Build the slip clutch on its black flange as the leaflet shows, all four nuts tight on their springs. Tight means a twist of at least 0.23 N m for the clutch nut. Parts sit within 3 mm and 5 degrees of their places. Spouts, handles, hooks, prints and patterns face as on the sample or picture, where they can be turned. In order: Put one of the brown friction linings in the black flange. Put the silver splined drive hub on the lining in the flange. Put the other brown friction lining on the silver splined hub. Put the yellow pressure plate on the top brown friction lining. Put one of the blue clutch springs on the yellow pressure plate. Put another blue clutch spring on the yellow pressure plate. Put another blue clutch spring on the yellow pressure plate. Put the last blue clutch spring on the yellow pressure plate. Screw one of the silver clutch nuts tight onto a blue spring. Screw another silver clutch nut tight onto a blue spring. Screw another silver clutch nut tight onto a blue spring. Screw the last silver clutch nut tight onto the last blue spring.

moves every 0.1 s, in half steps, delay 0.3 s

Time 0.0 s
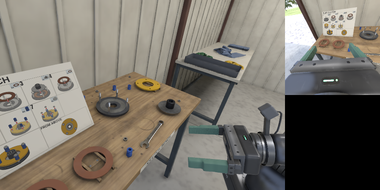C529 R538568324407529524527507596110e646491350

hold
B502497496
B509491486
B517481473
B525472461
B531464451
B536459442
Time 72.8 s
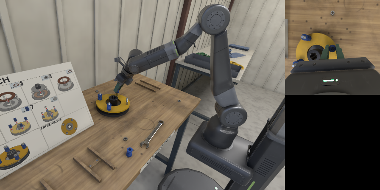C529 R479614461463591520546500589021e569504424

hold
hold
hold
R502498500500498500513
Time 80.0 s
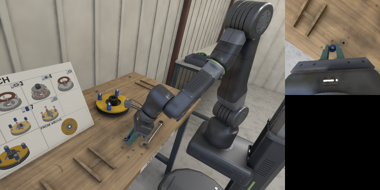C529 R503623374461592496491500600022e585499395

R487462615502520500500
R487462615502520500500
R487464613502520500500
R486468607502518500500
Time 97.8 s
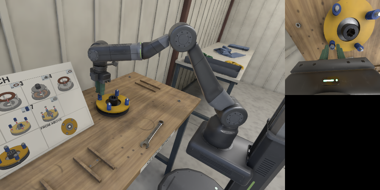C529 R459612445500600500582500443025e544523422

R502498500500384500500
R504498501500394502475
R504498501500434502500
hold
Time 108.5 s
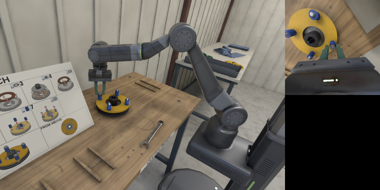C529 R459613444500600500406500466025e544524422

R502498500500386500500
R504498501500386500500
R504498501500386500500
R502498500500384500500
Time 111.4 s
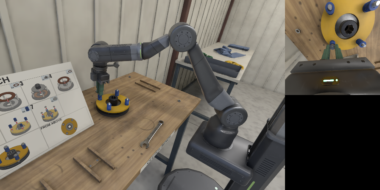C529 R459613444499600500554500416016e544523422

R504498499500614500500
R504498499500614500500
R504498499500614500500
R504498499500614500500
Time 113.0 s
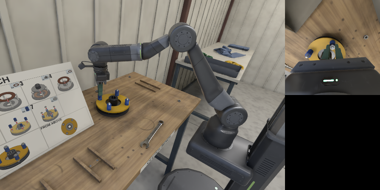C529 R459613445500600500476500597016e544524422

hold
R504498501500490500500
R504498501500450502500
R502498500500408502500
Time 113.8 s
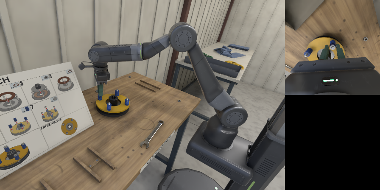C529 R459613444500600500451500587025e544523422

R502498500500386500500
R504498501500386500500
R504498501500386500500
R502498500500384500500
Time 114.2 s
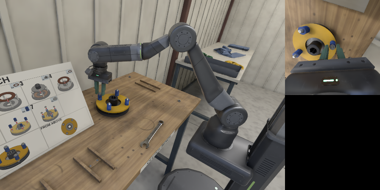C529 R459613444500600500402500519025e544524422

R502498500500384500500
R502498500500386500500
R502496500500386500500
R504498501500386500500
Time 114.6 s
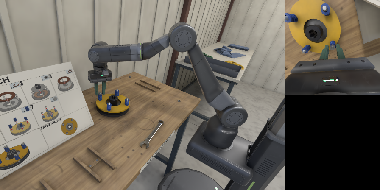C529 R459613444500600500422500437025e544524422

R504498501500386500500
R502498500500386500500
R502498500500386500500
R502498500500386500500
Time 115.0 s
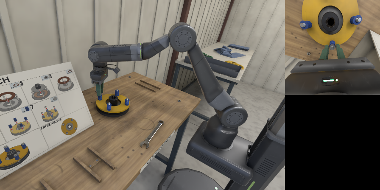C529 R459613444500600500498500400025e544524422

R504498501500386500500
R504498501500386500500
R502498500500386500500
R502498500500384500500
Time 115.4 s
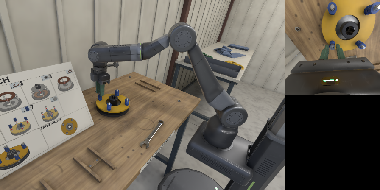C529 R459613444500600500568500426025e544524422

R502498500500384500500
R504498501500394502475
R504498501500434502500
R502498500500478500500
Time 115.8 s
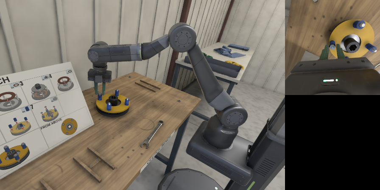C529 R459613444500600500599500516025e543524422

hold
R502498500500500500500
hold
hold
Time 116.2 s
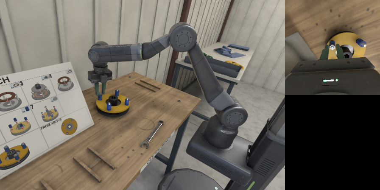C529 R459613444500600500578500562016e544524422

hold
R502498500500546500500
R502498500500590500500
R502498500500606500500
R504498501500606500500
R504498501500606500500
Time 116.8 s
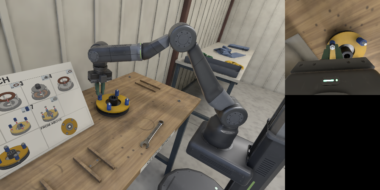C529 R459613444500600500581500558016e544524422

R504498501500608500500
R504498501500608500500
R504498501500606500500
R504498501500606500500
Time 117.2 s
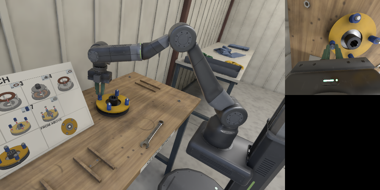C529 R459613444500600500596500473016e544524422

R504498501500606500500
R504498501500608500500
R504498501500608500500
R504498501500606500500
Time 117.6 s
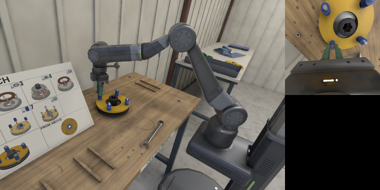C529 R459613444500600500546500411016e544524422

R504498499500606500500
R504498499500608500500
R504498499500606500500
R504498499500606500500
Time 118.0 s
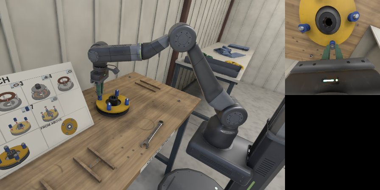C529 R459613445500600500476500403016e543524422

R504498499498604500500
R504498499498588500500
R504498499500568500500
R504498499500552500500
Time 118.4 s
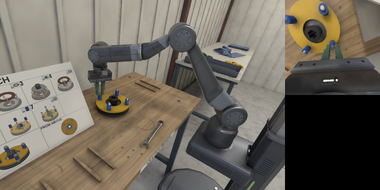C529 R459613445500600500413500450016e544524422

R504498499500542500500
R504498499500532500500
R504498499498524500500
hold
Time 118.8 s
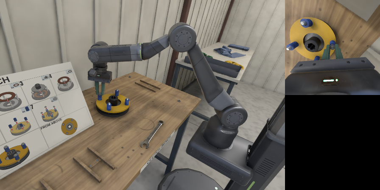C529 R459613445500600500401500511016e544524422

R504498499500506500500
hold
hold
R504498499500502500510
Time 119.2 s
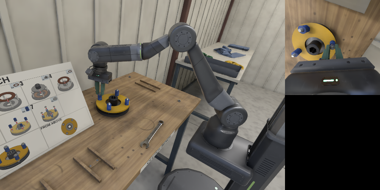C529 R459613445500600500404500528016e544524422

R504498499500502500509
hold
hold
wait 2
R502498500
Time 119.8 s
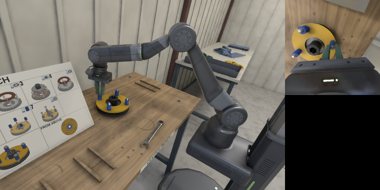C529 R459613445500600500404500529016e544524422

hold
R502496500
R502482500
R504468501
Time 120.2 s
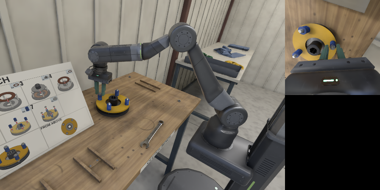C529 R459614444500600500404500529025e544524422

R510460504500496500500
R519460505500494500500
R544472513500486500500
R573488522500474500506
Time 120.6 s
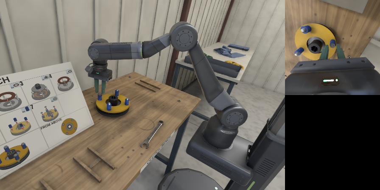C529 R459609444500600500404500529025e544523422

R598504530500466500500
R612514535500462500500
R617518537500458500500
R618520536500458500500
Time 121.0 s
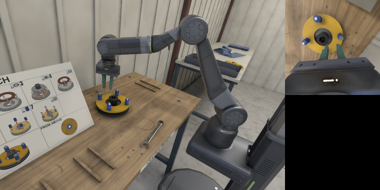C529 R471605448500600500401500515025e552515423

R618522536500460500500
R618520536500460498500
R618520536500458498500
R618520536500458500500
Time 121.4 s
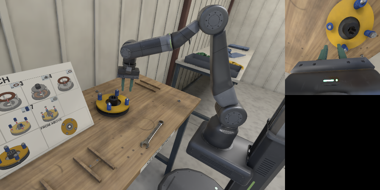C529 R496610456499600500401499483031e569505425

R617520537500458500500
R617520537500458498500
R618522536500458498500
R618522536500458498500
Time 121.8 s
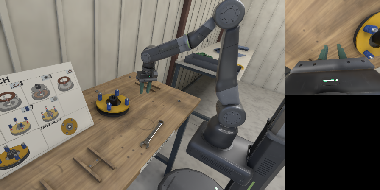C529 R522614464499600500412499453031e583498427

R616520535502458500500
R614520535502460500500
R608520534500462498500
R596518530500466498500
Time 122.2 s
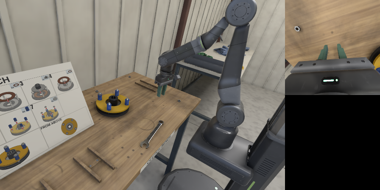C529 R548619472499600499431499428031e595495429

R577514525502472498500
R560510520502478498500
R540508515500486498500
R525504508500492498500
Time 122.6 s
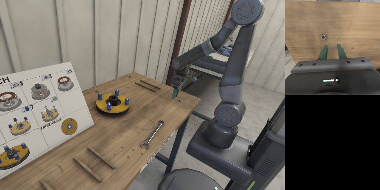C529 R568623478499600499451499413031e603493431

R512502504
R502500500500498500500
hold
hold
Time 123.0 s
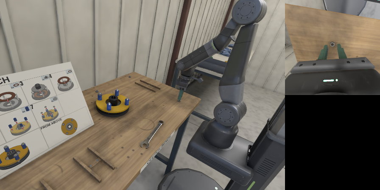C529 R579625481500600500462500407031e605493432

hold
hold
hold
R498500500
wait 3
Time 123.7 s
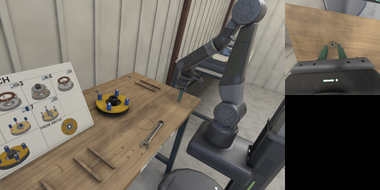C529 R578625481500600500463499407031e605493432

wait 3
R500508498500492500500
R503518496500486500500
R502522498502488500500
R500520498
R500514498
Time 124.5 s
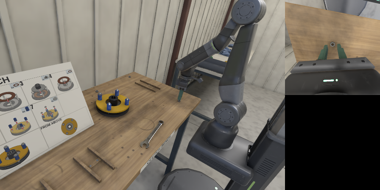C529 R578626481500600499465499406031e604493433

R500508500500500500469
R500506500
hold
hold
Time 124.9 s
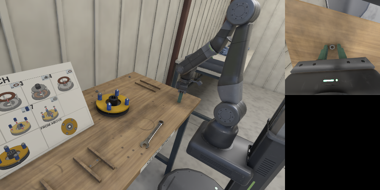C529 R578630481500600500470500405031e601494436

hold
hold
hold
R498490498500498500500
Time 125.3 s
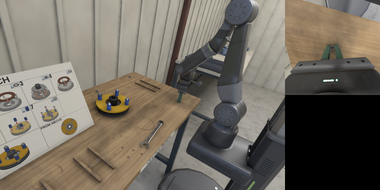C529 R578631481500600500470500405016e600495436

R495482495500494500500
R480478489500478500500
R462480482500458500500
R442480470500438500500
R427476462500420500500
R418474458498410500500
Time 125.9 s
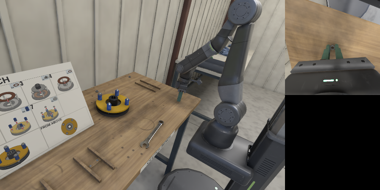C529 R577629480500600500474500403016e602494434

R414474456498404502500
R412474455500402502500
R412474455500404502500
R412474455498404502500
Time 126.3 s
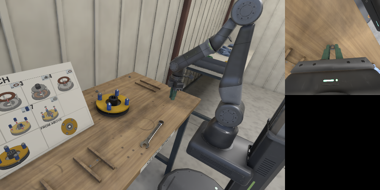C529 R561623472501600500534500406016e600493429

R412474455498402500500
R414474456500402500500
R414474456500404502500
R414474456498404502500
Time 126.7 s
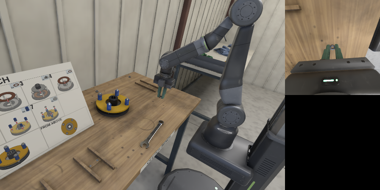C529 R542618463500600500589500454016e596494425

R414474457498404502500
R416476458500406502500
R422478459500410502500
R431482464500422500500
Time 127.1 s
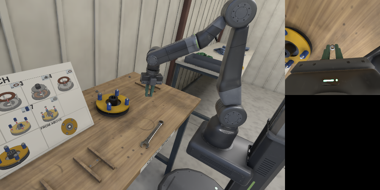C529 R522612453500600500596500527016e588496423

R442490470500434500500
R453500476500446502500
R464506482500458502500
R480512489500474502500
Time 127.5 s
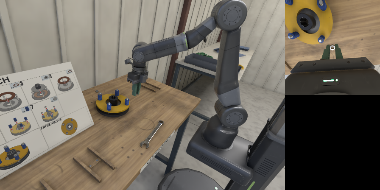C529 R506608445500600500564500577016e579499420

R493514495500488500500
hold
hold
R502498500
